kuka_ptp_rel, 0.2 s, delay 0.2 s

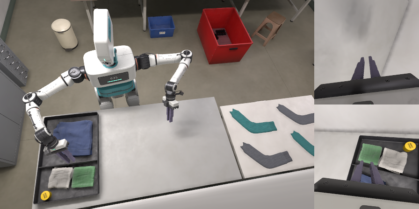R joints 80 70 -67 92 91 -73 27, 571 -383 180, 46 24 -85, -5 -95 -29, 26. L joints 126 80 -117 127 -101 65 -27, 479 315 184, 56 -12 -82, 81 27 51, 18. Torso joints 320. Base. Camera 918 -2 1429, -41 19 -89, 29 95 7

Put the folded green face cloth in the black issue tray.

R: PTP_REL {A1 0.14, A2 0.01, A3 0.09, A4 0.49, A5 -0.22, A6 -0.32, A7 0.16}
L: PTP_REL {A1 0.00, A2 0.10, A3 -0.01, A4 0.01, A5 0.00, A6 -0.02, A7 -0.07}
